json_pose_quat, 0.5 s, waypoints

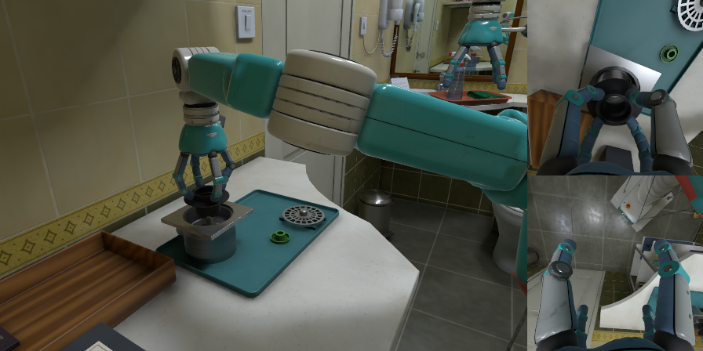R 418 21 288, 0 0 -100, 0 100 0, 126, tips 0 -73 123, 72 0 123, 0 72 123, -72 0 123. L 392 646 134, 1 1 -100, 22 -97 0, 46, tips 0 27 123, 28 0 123, 0 -32 123, -31 0 123. Base. Camera -227 746 400, 88 -30 -36, -33 -94 -2
{"right": {"position": [0.418, 0.021, 0.288], "rotation": [0.001, -0.001, -1.000, 0.000], "gripper": 0.126, "thumb": [0.000, -0.073, 0.123], "index": [0.072, 0.000, 0.123], "middle": [0.000, 0.072, 0.123], "ring": [-0.072, 0.000, 0.123]}, "left": {"position": [0.392, 0.646, 0.134], "rotation": [0.003, -0.994, -0.112, -0.005], "gripper": 0.046, "thumb": [0.000, 0.027, 0.123], "index": [0.028, 0.000, 0.123], "middle": [0.000, -0.032, 0.123], "ring": [-0.031, 0.000, 0.123]}, "base": [0.000, 0.000, 0.000]}

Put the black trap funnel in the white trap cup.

{"right": {"position": [0.419, 0.021, 0.288]}, "left": {"position": [0.396, 0.645, 0.127], "gripper": 0.031, "thumb": [0.000, 0.017, 0.119], "index": [0.014, 0.000, 0.117], "middle": [0.000, -0.017, 0.118], "ring": [-0.016, 0.000, 0.118]}}
